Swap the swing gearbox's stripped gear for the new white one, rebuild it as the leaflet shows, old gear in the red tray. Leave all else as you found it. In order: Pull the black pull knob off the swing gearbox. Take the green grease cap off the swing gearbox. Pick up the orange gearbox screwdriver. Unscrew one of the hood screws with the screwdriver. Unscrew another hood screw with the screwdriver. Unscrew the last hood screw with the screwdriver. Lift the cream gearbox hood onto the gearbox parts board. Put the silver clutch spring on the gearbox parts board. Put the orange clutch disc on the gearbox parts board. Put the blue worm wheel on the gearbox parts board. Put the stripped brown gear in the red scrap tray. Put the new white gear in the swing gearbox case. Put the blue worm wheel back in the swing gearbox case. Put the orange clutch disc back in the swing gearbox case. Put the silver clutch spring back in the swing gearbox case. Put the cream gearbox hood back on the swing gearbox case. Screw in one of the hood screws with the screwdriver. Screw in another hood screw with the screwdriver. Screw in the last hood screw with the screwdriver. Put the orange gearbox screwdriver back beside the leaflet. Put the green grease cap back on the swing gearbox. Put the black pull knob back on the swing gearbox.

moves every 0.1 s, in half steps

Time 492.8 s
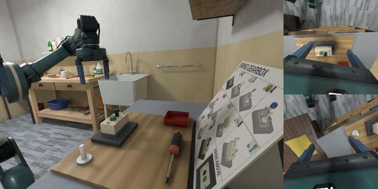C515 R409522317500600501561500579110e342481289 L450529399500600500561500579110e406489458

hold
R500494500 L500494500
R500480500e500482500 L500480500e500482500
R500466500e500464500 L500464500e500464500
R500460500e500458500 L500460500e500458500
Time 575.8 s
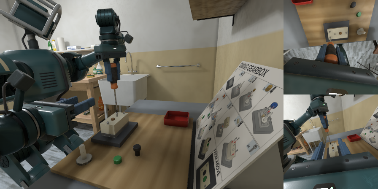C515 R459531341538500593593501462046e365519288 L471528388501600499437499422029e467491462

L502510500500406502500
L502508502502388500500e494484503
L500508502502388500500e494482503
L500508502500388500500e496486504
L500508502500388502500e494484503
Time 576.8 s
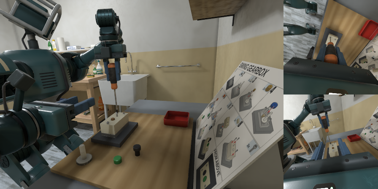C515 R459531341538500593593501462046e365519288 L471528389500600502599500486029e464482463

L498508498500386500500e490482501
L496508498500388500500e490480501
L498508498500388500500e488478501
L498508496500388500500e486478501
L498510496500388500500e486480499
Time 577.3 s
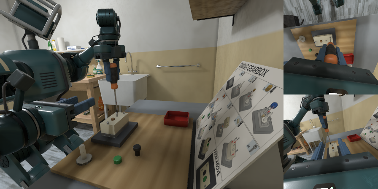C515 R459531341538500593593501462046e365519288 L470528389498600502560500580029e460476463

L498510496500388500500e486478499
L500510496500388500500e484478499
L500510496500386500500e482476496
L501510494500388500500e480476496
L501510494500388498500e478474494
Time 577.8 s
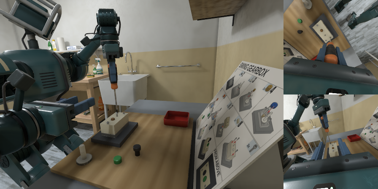C515 R459531341538500593593501462046e365519288 L470528388497600500459499591029e455469462

L500510496500388498500e477476492
L502510496500388500500e475476492
L504508496500400500500e475478490
L502502498500462500500
L500494500500530500500
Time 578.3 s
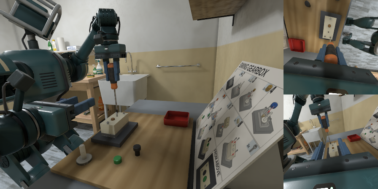C515 R459531340538500593593501462046e365519288 L470528388498600499411499545029e449463460

L498490502498578500500
L498488502498602500500e521518510
L498494502500612500500e520520506
L500498502500614500500
L502500502500612500500e522526506
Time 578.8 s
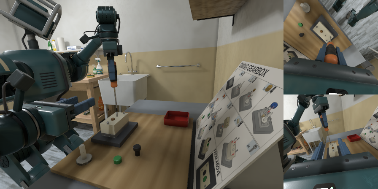C515 R459531340538500593593501462046e365519288 L470526388498600500489500599029e456469462

L502500504500612500500
L500500504500612498500e518524504
L502500502500612500500
L502500502500612500500e514522501
L502500502500612500500
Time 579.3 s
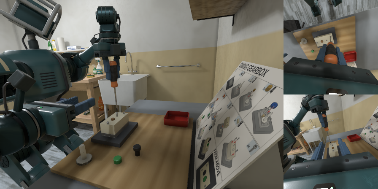C515 R459531340538500593593501462046e365519288 L470526389499600501582500557029e460476463

L502500502500612500500e512522499
L502500500500612500500
L502500498500612500500e510520499
L502500498500614500500
L502500498498614500500e510518499
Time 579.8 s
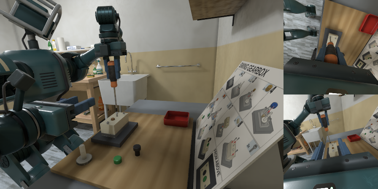C515 R459531340538500593593501462046e365519288 L471526389500600501589501454029e464482462

L502500498498612500500
L502500498500612498500
L502500498500612498500e506516497
L500498496500614500500
L498498496500612500500
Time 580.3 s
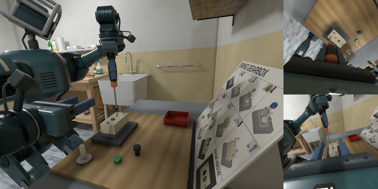C515 R459531340538500593593501462046e365519288 L471526388501600500502500400029e466488462

L500502498500612500500e506516499
L500506498500608500500
L500512500498580500500
L498518500498546500500
L500512500500520500500
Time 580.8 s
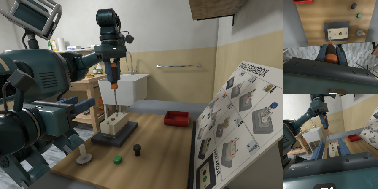C515 R459531341538500593593501462046e365519288 L471528388501600498435499424029e468493462

hold
hold
hold
L500508500500452500500e498492502
L502510502500404500500e496486504
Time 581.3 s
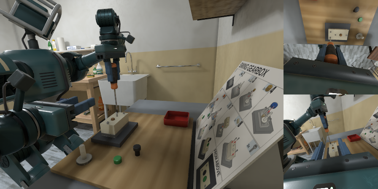C515 R459531341538500593593501462046e365519288 L471528388501600499454499411029e468492461

L502510502500388500500e496486504
L502510502502386502500e496486502
L500510502500386502500e496486502
L500510502500386500500e494486501
L498510500500386502500e494484501
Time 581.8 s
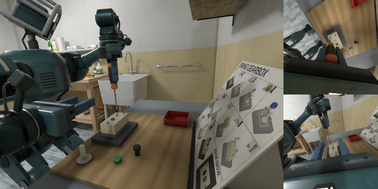C515 R459531341538500593593501462046e365519288 L471528389501600501555500417029e466487462

L500510500500386502500e494484501
L498510500500386500500e494484501
L498510500500386500500e494486501
L498510498500386500500e492484501
L498512498500386502500e490482501
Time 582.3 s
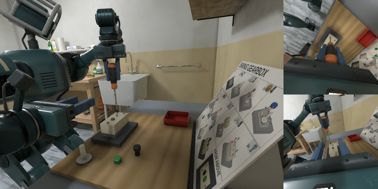C515 R459531341538500593593501462046e365519288 L471528389500600502600500508029e464482463

L498512498500386500500e490480501
L498512496500386500500e490482501
L498512496500386500500e490482501
L498512496498386500500e488480501
L500512496498386500500e486478501
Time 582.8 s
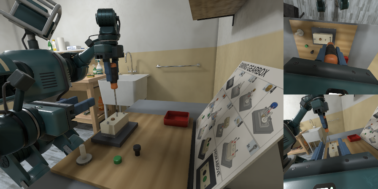C515 R459531341538500593593501462046e365519288 L470528389498600501542500591029e460476463

L501512494500386500500e486478499
L501512494500386500500e484478497
L502512496500386500500e482476498
L502512496500386500500e480476496
L502512496500386500500e478476494
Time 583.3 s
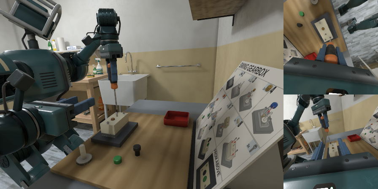C515 R459531341538500593593501462046e365519288 L470528388497600499441499581029e455469462

L502512496500386500500e477476492
L502510496500398500500e477478492
L502504498500460500500e490490495
L500496498500530500500
L500492500500576500500
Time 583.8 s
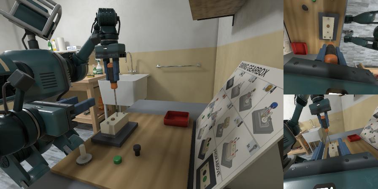C515 R459531340538500593593501462046e365519288 L470527388498600499418499558029e452465461

L500490502498600500500e521520510
L498494504498610500500e521522508
L498498504500612500500
L500500504500612500500e520526502
L502500502500614500500
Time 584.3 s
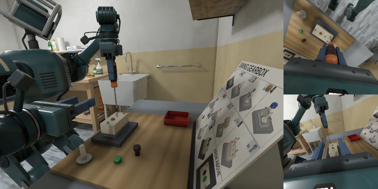C515 R459531340538500593593501462046e365519288 L470526389498600500510500599029e457472462

L502500502500612500500e516522501
L502500502500612500500
L502500502500612498500
L502500502500612500500e512522501
L502500502500612500500
